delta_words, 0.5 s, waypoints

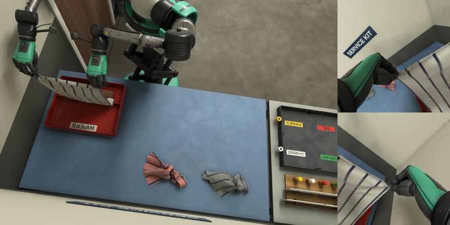R -509 885 503, -4 95 -31, -11 -31 -94, 0, tips 14 47 124, 23 51 126, 4 47 125, -13 47 122, -28 49 109. L -255 894 463, -4 95 -31, 11 32 94, 0, tips 13 -44 124, 20 -51 126, 3 -47 125, -13 -47 122, -27 -49 109. Base. Camera 2083, 6 93 36, 100 -7 0

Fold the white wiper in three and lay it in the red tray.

R near 3t503519492i497486494m501494497r500501500l500500500 L near 3 tipaway 0t504481492i499514494m502505497r500500500l500500500 B500500500
